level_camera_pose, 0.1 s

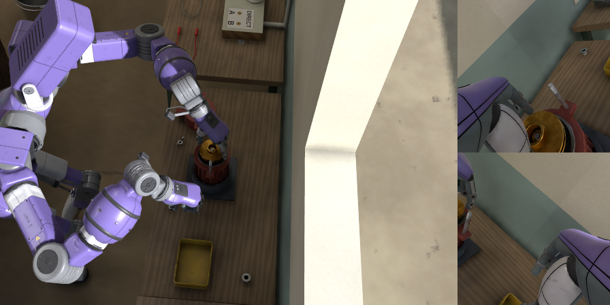R -60 1408 719, 0 100 0, 99 0 10, 28, tips 15 17 124, 16 76 126, 6 43 74, -10 40 66. L 8 1470 945, 0 100 0, -83 0 56, 52, tips 15 -1 125, 15 -93 126, 6 -44 74, -10 -40 66. Base. Camera 2404, 3 84 54, 100 -4 0
R485852430500600500599500510028t500500500i500500500m500500500r500500500 L502867486500600500417500556052t500500500i500500500m500500500r500500500 B500500500

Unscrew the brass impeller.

Rt500499500 L502868486500600500417500556034t500494500i500507499
